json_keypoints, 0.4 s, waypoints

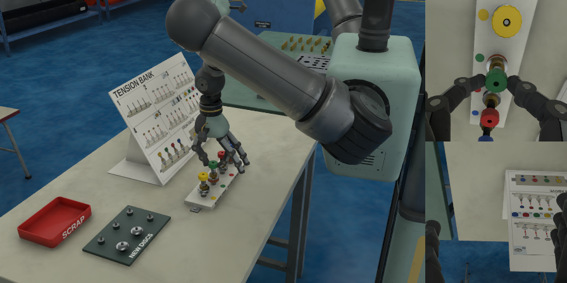R 528 -400 304, 0 0 -100, 0 100 0, 126, tips 0 -75 145, 23 74 147, 0 74 147, -23 74 147. L 419 13 86, -3 0 -100, 100 -5 -3, 21, tips 0 20 145, 23 -88 140, 0 -18 146, -23 -88 140. Base. Camera 89 1028 701, 27 -84 -46, -95 -30 -1
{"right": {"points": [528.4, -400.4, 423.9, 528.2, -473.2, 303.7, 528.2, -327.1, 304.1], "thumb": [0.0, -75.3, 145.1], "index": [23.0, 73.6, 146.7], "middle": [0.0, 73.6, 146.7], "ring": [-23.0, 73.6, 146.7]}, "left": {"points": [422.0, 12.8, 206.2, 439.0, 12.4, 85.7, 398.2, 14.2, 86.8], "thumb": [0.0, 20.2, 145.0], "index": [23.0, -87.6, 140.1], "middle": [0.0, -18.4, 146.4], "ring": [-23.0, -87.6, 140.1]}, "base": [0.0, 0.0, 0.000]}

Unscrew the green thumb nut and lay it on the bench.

{"right": {"points": [528.5, -400.5, 423.8, 528.4, -473.4, 303.8, 528.3, -327.3, 303.9]}, "left": {"points": [420.7, 16.5, 205.7, 426.2, 24.6, 85.3, 410.0, 3.4, 86.1], "thumb": [0.0, 14.9, 143.2], "index": [23.0, -86.9, 140.8], "middle": [0.0, -12.1, 144.3], "ring": [-23.0, -86.9, 140.8]}, "base": [0.3, -0.5, 0.000]}
